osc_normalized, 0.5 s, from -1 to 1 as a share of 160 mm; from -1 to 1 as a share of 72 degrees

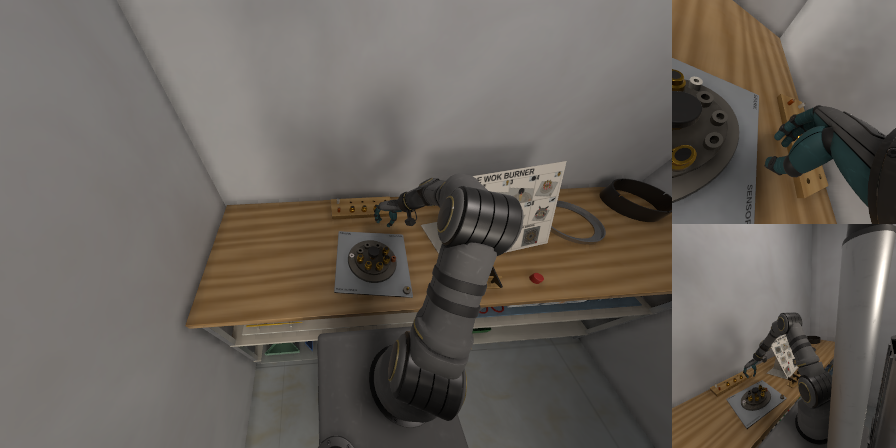R 524 -56 92, -1 1 -100, 67 74 0, 25, tips 13 20 105, 21 57 105, 5 58 106. Base. Camera 17 153 694, 65 -5 -76, -7 -100 0

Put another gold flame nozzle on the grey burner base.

[0.610, -0.027, -0.154, -0.002, 0.006, -0.178, 0.39, 0.000, 0.000, 0.000, 0.000, 0.000, 0.000, 0.000, 0.000, 0.000, 0.000, 0.000, 0.000]
